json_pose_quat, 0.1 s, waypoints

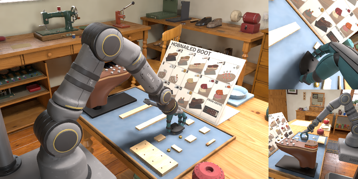R 536 -1 28, 0 -1 -100, 100 0 0, 56, tips 13 5 105, 17 73 106, 3 74 105. Base. Camera -140 -553 609, 58 69 -43, 76 -64 -1
{"arm": {"position": [0.536, -0.001, 0.028], "rotation": [0.004, 0.708, 0.706, -0.003], "gripper": 0.056, "thumb": [0.013, 0.005, 0.105], "index": [0.017, 0.073, 0.106], "middle": [0.003, 0.074, 0.105]}, "base": [0.000, 0.000, 0.000]}

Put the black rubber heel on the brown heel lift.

{"arm": {"position": [0.536, -0.001, 0.041], "gripper": 0.042, "thumb": [0.014, 0.022, 0.104], "index": [0.017, 0.062, 0.105], "middle": [0.003, 0.068, 0.104]}, "base": [0.001, -0.001, 0.000]}
